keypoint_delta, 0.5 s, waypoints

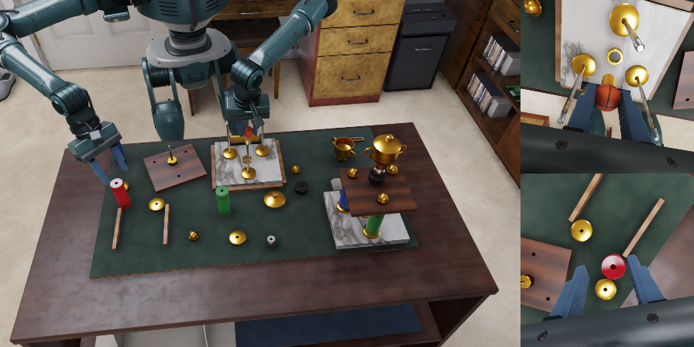R -374 788 688, 29 93 -24, -62 -1 -78, 47. L -37 786 839, -1 99 14, -100 0 -10, 28. Base. Camera 925, 0 76 66, 100 1 0

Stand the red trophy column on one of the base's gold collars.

R496506498500500499500500499 L500531501509500501490500500 B500500500
